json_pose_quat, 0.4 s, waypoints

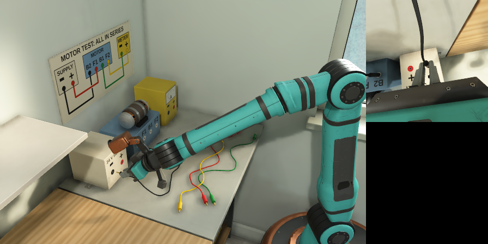R 784 235 70, 79 -5 -62, 6 100 -1, 11. Camera 270 1042 854, 29 -80 -52, -94 -34 0
{"arm": {"position": [0.784, 0.235, 0.070], "rotation": [0.438, 0.024, 0.899, -0.016], "gripper": 0.011}}

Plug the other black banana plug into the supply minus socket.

{"arm": {"position": [0.802, 0.233, 0.066], "gripper": 0.000}}
